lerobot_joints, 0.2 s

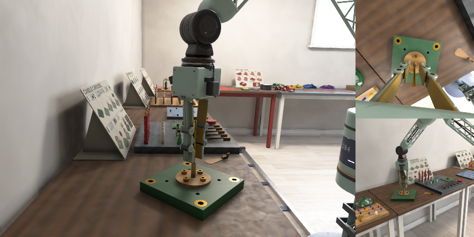R joints -22 47 88 0 44 63, 840 322 119, 1 0 -100, -66 -75 -1, 33. Torso joints 149. Camera 917 1035 381, -4 -97 -22, -100 3 3
{"j1.pos": -21.6, "j2.pos": 47.5, "j3.pos": 88.4, "j4.pos": 0.2, "j5.pos": 43.6, "j6.pos": 62.8, "grip.pos": 19, "t1.pos": 148.7}

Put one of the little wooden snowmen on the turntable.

{"j1.pos": -19.6, "j2.pos": 46.9, "j3.pos": 86.9, "j4.pos": 0.5, "j5.pos": 46.2, "j6.pos": 58.0, "grip.pos": 19, "t1.pos": 148.6}
